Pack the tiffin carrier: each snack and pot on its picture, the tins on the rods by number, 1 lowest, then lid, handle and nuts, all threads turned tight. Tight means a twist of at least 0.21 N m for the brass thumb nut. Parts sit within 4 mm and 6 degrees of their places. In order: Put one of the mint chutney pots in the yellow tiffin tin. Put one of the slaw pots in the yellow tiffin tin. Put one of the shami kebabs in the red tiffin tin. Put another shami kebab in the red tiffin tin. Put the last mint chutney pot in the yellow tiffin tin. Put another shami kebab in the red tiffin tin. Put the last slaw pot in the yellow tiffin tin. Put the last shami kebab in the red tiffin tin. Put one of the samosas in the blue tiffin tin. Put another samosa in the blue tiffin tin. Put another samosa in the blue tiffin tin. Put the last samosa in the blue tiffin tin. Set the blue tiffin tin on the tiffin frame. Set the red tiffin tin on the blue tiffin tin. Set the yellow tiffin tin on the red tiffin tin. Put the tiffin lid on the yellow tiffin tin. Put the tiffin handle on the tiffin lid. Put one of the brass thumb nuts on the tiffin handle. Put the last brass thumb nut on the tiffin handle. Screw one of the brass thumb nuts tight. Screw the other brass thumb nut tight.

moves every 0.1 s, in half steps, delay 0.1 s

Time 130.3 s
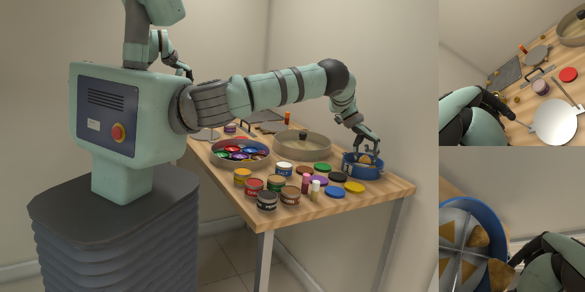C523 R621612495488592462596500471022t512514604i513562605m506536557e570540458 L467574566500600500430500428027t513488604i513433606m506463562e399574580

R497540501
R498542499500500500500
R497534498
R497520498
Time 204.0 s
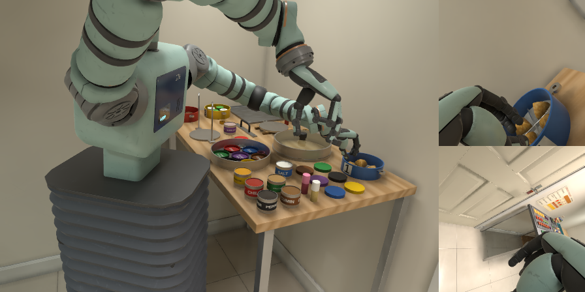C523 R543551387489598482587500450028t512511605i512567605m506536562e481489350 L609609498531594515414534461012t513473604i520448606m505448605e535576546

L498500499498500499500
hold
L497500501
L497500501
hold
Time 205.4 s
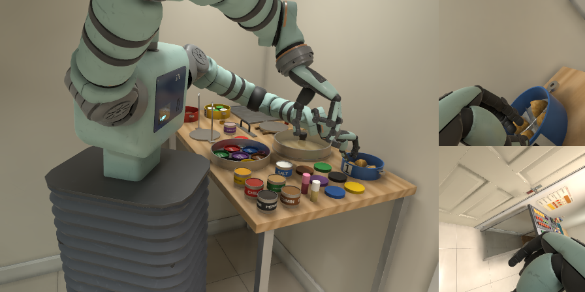C523 R543551387489598482587500450028t512511605i512567605m506536562e481489350 L609611498531594514415534461012t513473605i520449606m505448605e535577546

L497506501501500498500
L496518502
L496526502
L497530501
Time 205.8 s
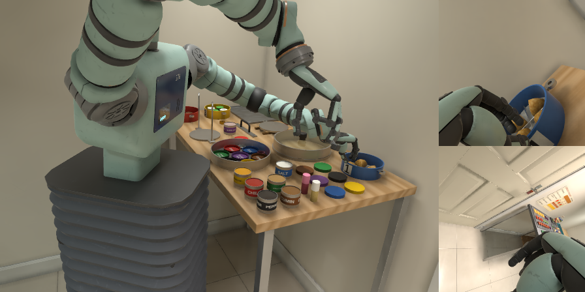C523 R543551387489598482587500450028t512511605i512567605m506536562e481489350 L609613498531594514415535461012t513473605i520449606m505448605e534578546

L498524499
L497514501
L496506500
hold
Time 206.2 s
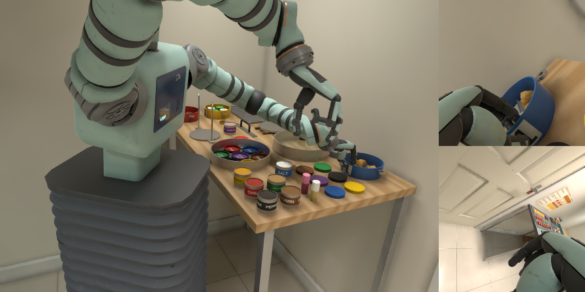C523 R543551387489598482587500450028t512511605i512567605m506536562e481489350 L609619498531594515415535461012t513473605i520449606m505448605e533580545

hold
hold
Lt500494500i500506500m500505500
hold
Lt500494500i500507500m500505500
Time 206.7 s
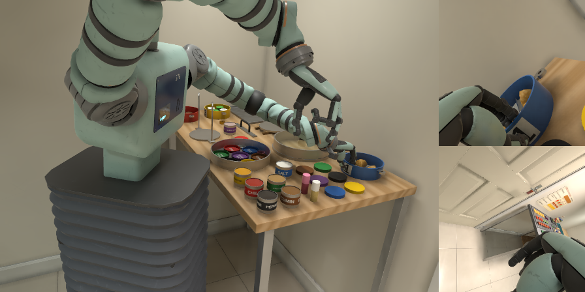C523 R543551387489598482587500450028t512511605i512567605m506536562e481489350 L609619498531594514415535461007t513470605i520451606m505450605e533580545

Lt500494500i500501499m500505500
Lt500499499i500501499m500501500
Lt501492497i499506498m500503498
Lt501486494i498509497m499506496
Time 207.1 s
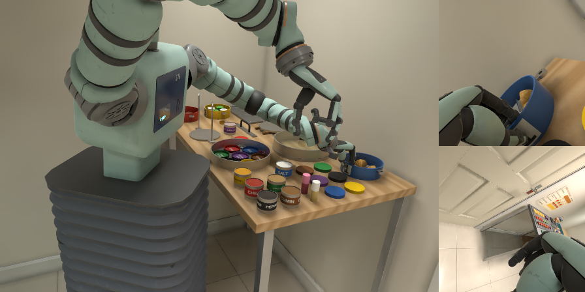C523 R543551387489598482587500450028t512511605i512567605m506536562e481489350 L609619498531594514415535461002t513468605i520453606m506453606e533580545

Lt502482492i497511496m499508495
hold
hold
Lt503484493
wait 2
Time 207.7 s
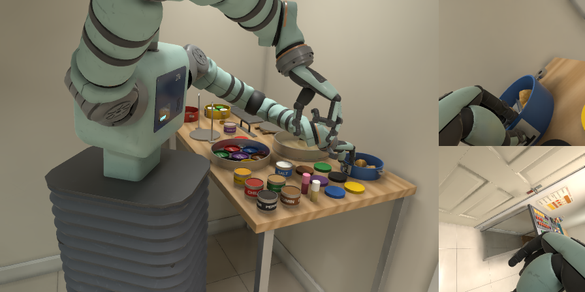C523 R543551387489598482587500450028t512511605i512567605m506536562e481489350 L609620498531594514415534461000t513466604i519455606m505454605e533580545

hold
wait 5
L498494499502500497500
L498490499503500492500
L496486500505500489500
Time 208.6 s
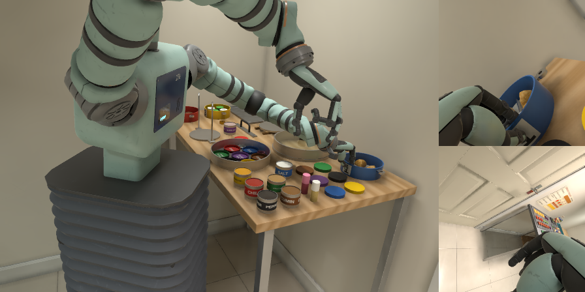C523 R543551387489598482587500450028t512511605i512567605m506536562e481489350 L609619498532594515415535461000t513466604i519455606m505454605e533580545

L494484499508500484500e500498500
L494482499508500479500
L494478499509500478500
L495482497510500480500
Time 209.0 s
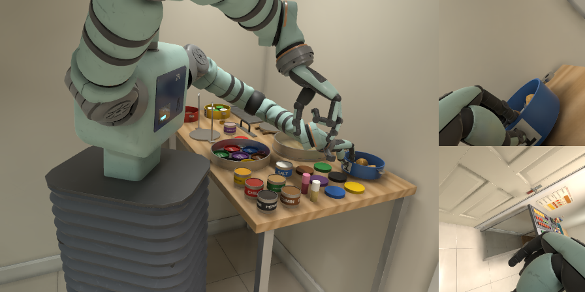C523 R543551387489598482587500450028t512511605i512567605m506536562e481489350 L609617498543588519420547463000t513466604i519455606m505453605e533580545

L497484498508500484500
L496484500505500489500
L496482500504500493500
L497474501502500497500
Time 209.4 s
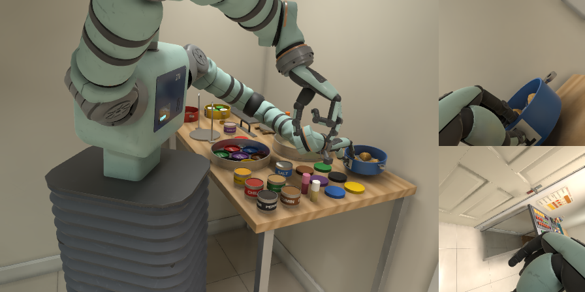C523 R543551387489598482587500450028t512511605i512567605m506536562e481489350 L609613498552582524426558466000t512466604i519455606m505453605e532582545

L497464501
L497464501
L498472499
L498482499
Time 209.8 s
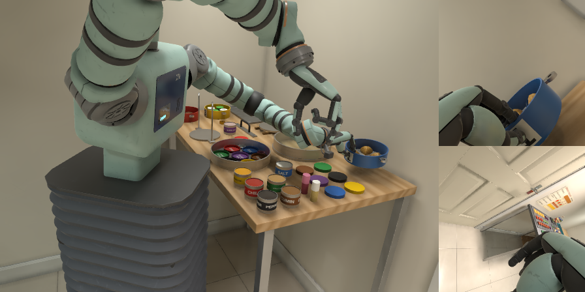C523 R543551387489598482587500450028t512511605i512567605m506536562e481489350 L609608498553581524426558466000t512466604i519455606m505453605e532581546

hold
hold
hold
L497490501497500501500e505490503
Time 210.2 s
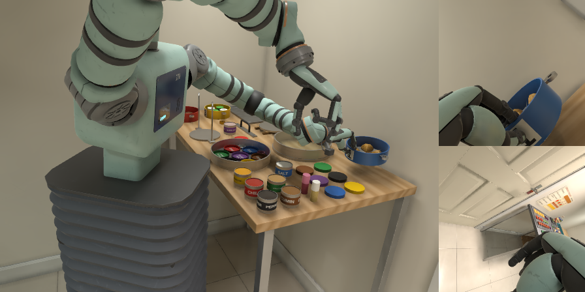C523 R543551387489598482587500450028t512511605i512567605m506536562e481489350 L609606498553581524426558466000t512466604i519455606m505453605e532580546

L497482501496502502500
L497474501492504505500
L497470501490504508500
L493472496494506506500
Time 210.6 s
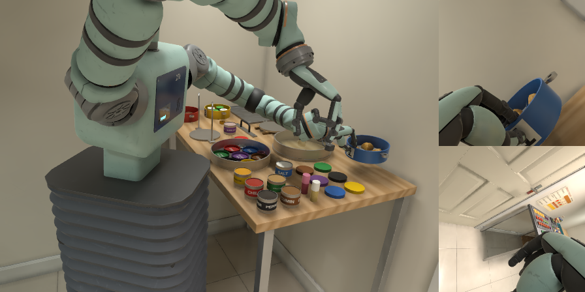C523 R543551387489598482587500450028t512511605i512567605m506536562e481489350 L609604498552583522425556466000t512466604i519455606m505453605e533578548

L490474489496510502500
L484470480498516499500
L478464472501522498500
L471456463501528498500e505468518
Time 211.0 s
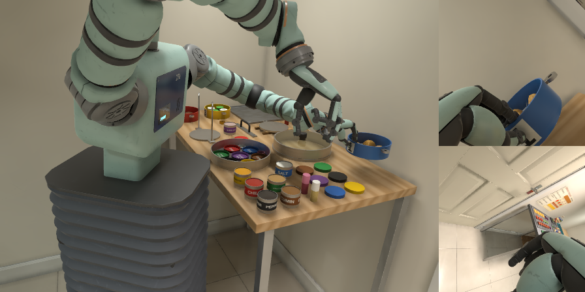C523 R543551387489598482587500450028t512511605i512567605m506536562e481489350 L607598496550586513420551470000t512466604i519455606m505453605e533575550

L467450458500534500500
L468448456500536500500
L468448456500534500500
L468448456499534497500
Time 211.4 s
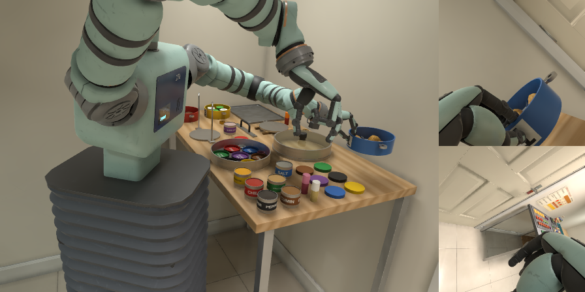C523 R543551387489598482587500450028t512511605i512567605m506536562e481489350 L601589486551586501415551490000t512466604i519455606m505453605e534568554

L468448456499534497500
L468446456500534500500
L470448458500534500500
L474456462498530499500e506464506
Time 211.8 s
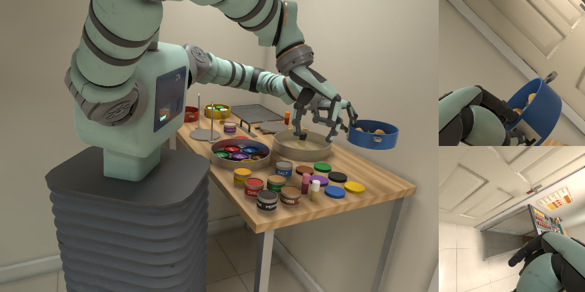C523 R543551387489598482587500450028t512511605i512567605m506536562e481489350 L594578476550586488415551512000t512466604i519455606m505453605e535561557

L477462469498526499500
L482472479500518500500
L488480485498510499500
L493488493498506499500
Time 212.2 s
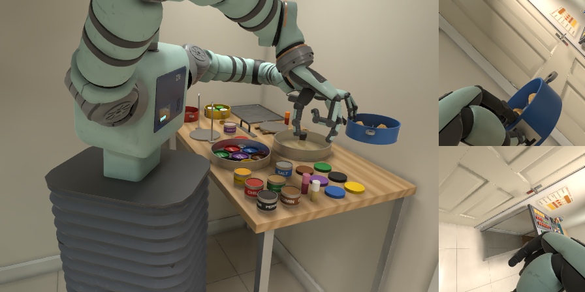C523 R543551387489598482587500450028t512511605i512567605m506536562e481489350 L590571469547586479419551528000t512466604i519455606m505453605e536554558

hold
hold
hold
B497500506
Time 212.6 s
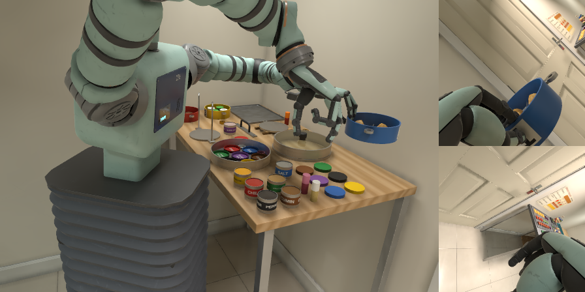C523 R543551387489598482587500450028t512511605i512567605m506536562e481489350 L589570468546586478419551530000t512466604i519455606m505453605e536554558

B493501515
L494494501 B488502526
B483503536
B478504545
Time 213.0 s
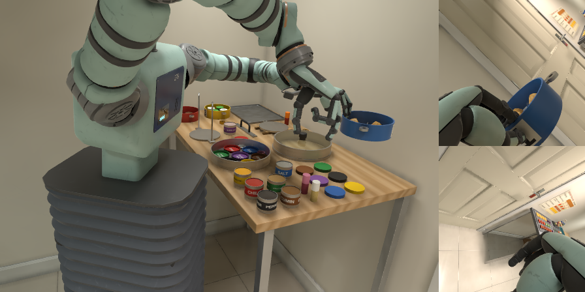C523 R544552392490598482589501454028t512511605i512567605m506536562e483489353 L587570475547586480418551526000t512466604i519455606m505453605e528554563

B474504554
B471504561
B468504567
B466504572
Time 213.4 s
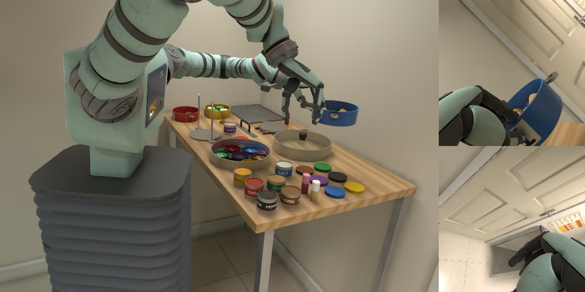C523 R542551413493598480595500469028t512511605i512567605m506536562e489489364 L571570502550586488415551513000t512466604i519455606m505453605e500554579

B464504576
B463504577
B463505577
B464505575
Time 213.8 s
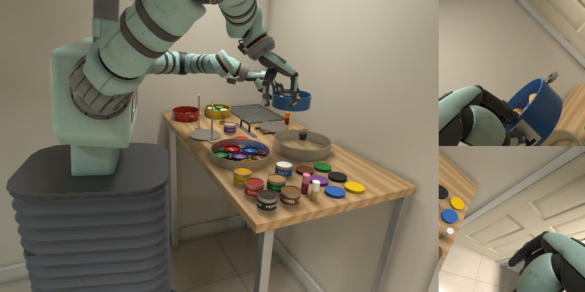C523 R535551441498598479600501492028t512511605i512567605m506536562e494489381 L543570535551586499414551493000t512466604i519455606m505453605e455554593

B466504573
B467504569
B470504563
B473503556
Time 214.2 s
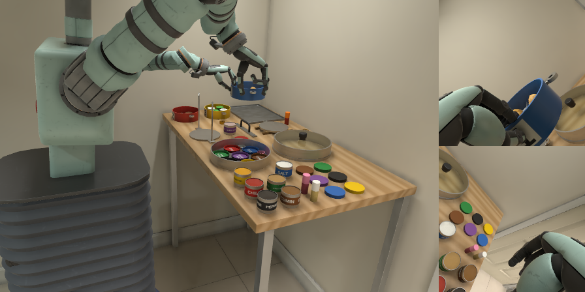C523 R522551466503598479599500514028t512511605i512567605m506536562e496489399 L508570559550586511418551474000t512466604i519455606m505453605e411554596

B477503548
B482503539
B487502528
B492501518
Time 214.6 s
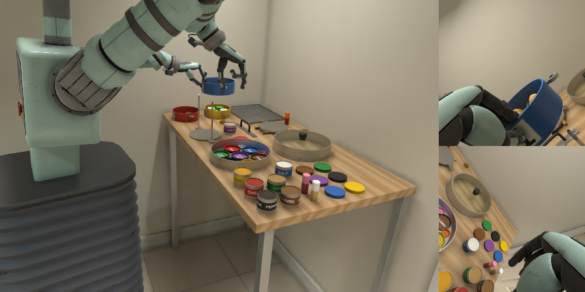C523 R510551481506598479596500529028t512511605i512567605m506536562e494489411 L482570571548586518423551462000t512466604i519455606m505453605e380554593

B496501508
hold
hold
hold
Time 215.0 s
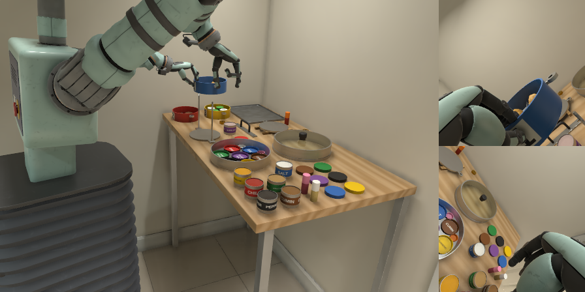C523 R507552484506598480595501532028t512511605i512567605m506536562e494489413 L477570573547586520424551459000t512466604i519455606m505453605e374554591

hold
L491498499501498498500
L486504500501496498500
L480512502501492498500
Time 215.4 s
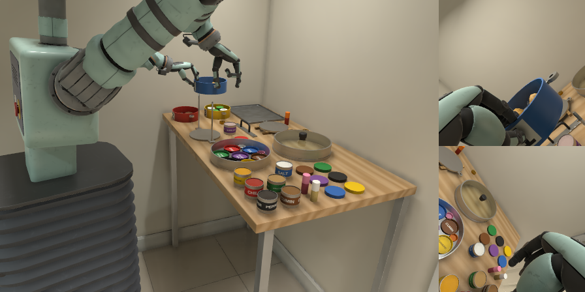C523 R507551484506598480595500532028t512511605i512567605m506536562e494489413 L476570573547586520425551459000t512466604i519455606m505453605e373554591

L479516503498490499500
L483514501498494499500
L488510500501496498500
L495504497
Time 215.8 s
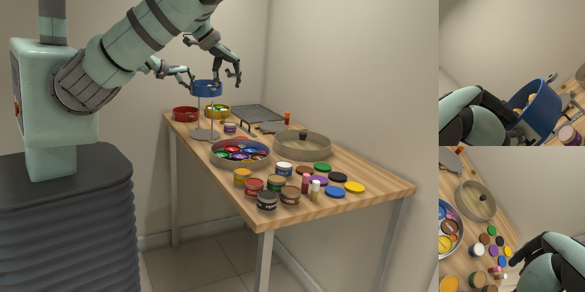C523 R507551484506598480595500532028t512511605i512567605m506536562e494489413 L472574574546586522427551454000t512466604i519455606m505453605e370556591

hold
hold
hold
L498506499
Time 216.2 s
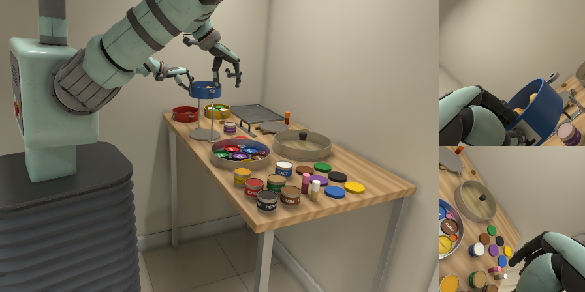C523 R507551484506598480595500532028t512511605i512567605m506536562e494489413 L472575574546586523428552454000t512466604i519455606m505453605e370557591

L497520501501502498500
L500532500500502496500
L500538500
L498532499
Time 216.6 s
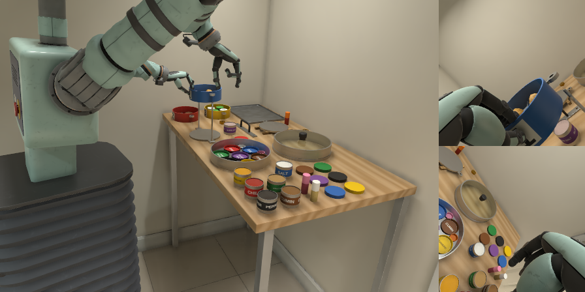C523 R507551484506598480595500532028t512511605i512567605m506536562e494489413 L472580574547585523428552455000t512466604i519455606m505453605e369560590

L498524496
L498532496e498516496
L498546499
L498560499
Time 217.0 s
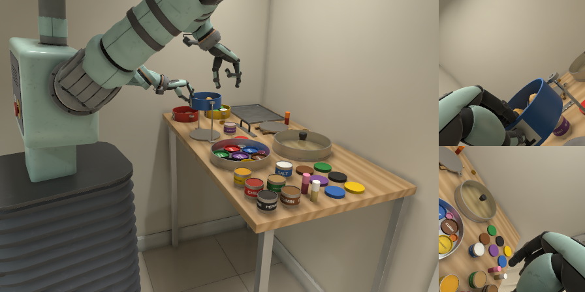C523 R507551484506598480595500532028t512511605i512567605m506536562e494489413 L472588574548585523428553455000t512466604i519455606m505453605e368565589

L498568496
L498572496
L498570499e498534485
L498560499
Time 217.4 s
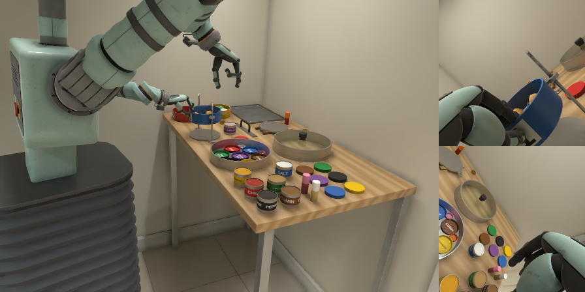C523 R507551484506598480595500532028t512511605i512567605m506536562e494489413 L472604574548585522428553455000t512466604i519455606m505453605e367574586

L498550496
L498536496
L498520499
L498508499
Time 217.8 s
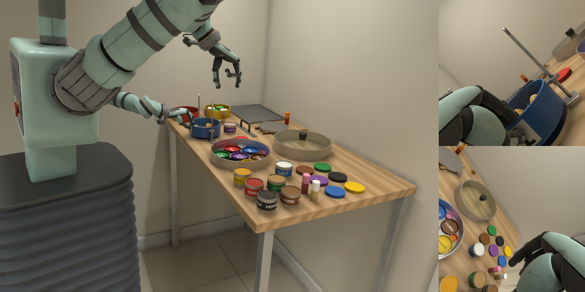C523 R507551484506598480595500532028t512511605i512567605m506536562e494489413 L472616574548585522428553455000t512466604i519455606m505453605e366580583

hold
hold
hold
L499498497500500500500t502492497i499505498m500504498
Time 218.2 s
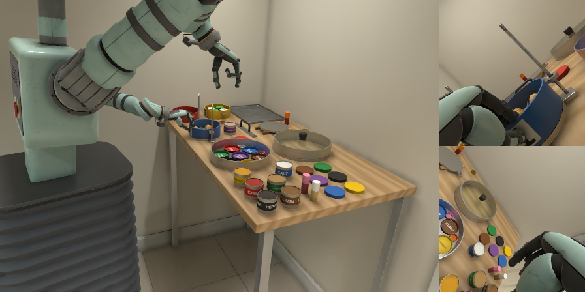C523 R507551484506598480595500532028t512511605i512567605m506536562e494489413 L472618574548585522428553455000t512466604i519455606m505453605e366580582

Lt500501500i500501500m500501500
L498496499i500499500m500499500
Lt500502500i500499500m500499500
Lt500502500i499499499m500498499
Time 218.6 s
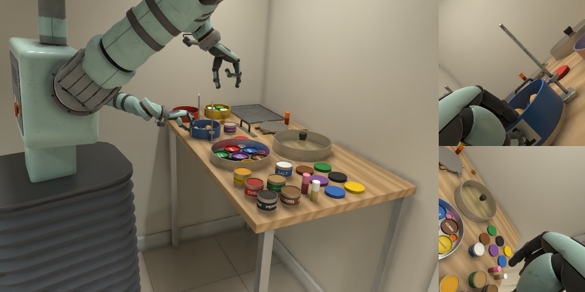C523 R507551484506598480595500532028t512511605i512567605m506536562e494489413 L472618574548585522428552455004t512468604i520452606m506451606e366580582

Lt500503500i499498500m500497500
Lt500503500i500497500m500496500
Li500497500m500498500
Li501497500
Lt501501501m500501500
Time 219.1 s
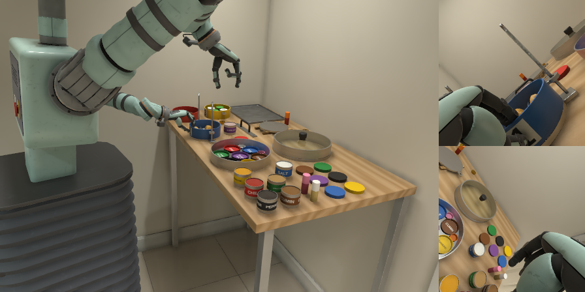C523 R507551484506598480595500532028t512511605i512567605m506536562e494489413 L472618574548585522428553455010t512471604i519450606m506448605e366580582

L499490497i501499500
L499476497
L498456499t501501500e504476512
L497438498e505466518
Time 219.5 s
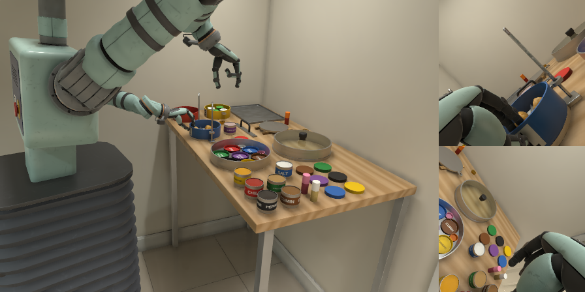C523 R507551484506598480595500532028t512511605i512567605m506536562e494489413 L472614574548585522428553455011t512472605i520448606m506448606e366580583

L496438495e502468515
L496454495
L498470496
hold
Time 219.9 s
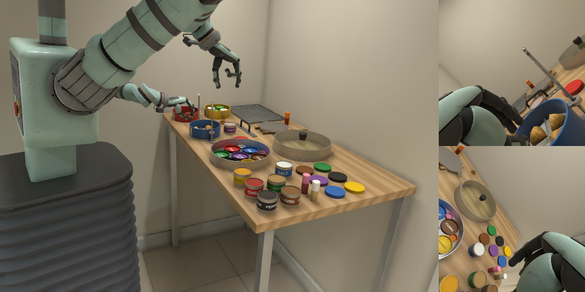C523 R507551484506598480595500532028t512511605i512567605m506536562e494489413 L471603574548585522428553455012t513473605i520448606m506448606e366573586

hold
hold
L500498500499502502500t500505500i500495500m500495500
L506498501498504503500t500510500i500490500m500489500
L511502505497508508500t500515500i500485500m500485500
